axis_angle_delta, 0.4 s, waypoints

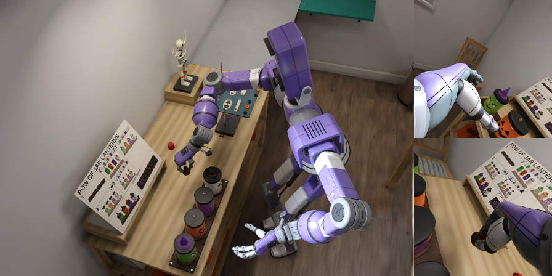R 535 -42 172, -1 -1 -100, 99 11 -1, 8, tips 15 29 124, 16 61 125, 7 45 63, -10 42 56. L 376 363 215, 71 -60 -38, -64 -77 0, 96, tips 15 9 124, 21 -103 125, 4 -103 125, -12 -103 121. Base. Camera 560 935 1552, -9 -63 -77, -98 21 -6

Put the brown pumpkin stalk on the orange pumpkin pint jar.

right position: 0.5 12.4 1.1; rotation: 0.02 -0.02 1.00 11.4; gripper: 0.0; thumb: 0.3 1.4 -0.4; index: 0.2 -1.3 -0.4; middle: 0.0 0.0 0.0; ring: -0.1 0.1 0.0
left position: 0.0 0.0 0.0; rotation: -0.06 -0.72 -0.69 0.1; thumb: 0.0 0.0 0.0
